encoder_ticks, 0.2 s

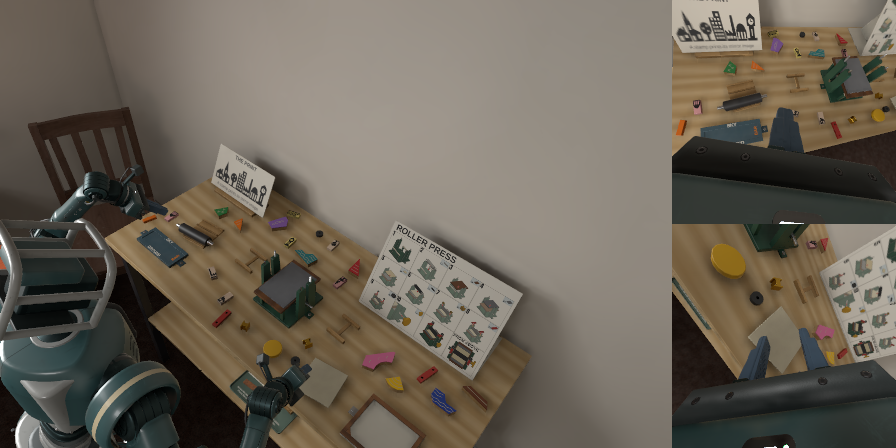R joints -25 54 27 138 -125 63 -52, 406 -335 111, 74 19 -65, 67 -26 69, 42. L joints 46 57 -8 128 -108 97 24, 451 274 278, 66 -25 -71, -36 -93 0, 0. Torso joints 356. Base. Camera -68 -786 1298, 57 44 -69, 65 -76 5
1761,2664,2355,3614,622,2760,1453,42,2571,2696,1954,3502,825,3155,2322,0,356,0,0,2048

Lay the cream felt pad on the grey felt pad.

1638,2579,2444,3637,601,2648,1271,43,2571,2696,1954,3502,824,3155,2322,0,356,0,0,2048
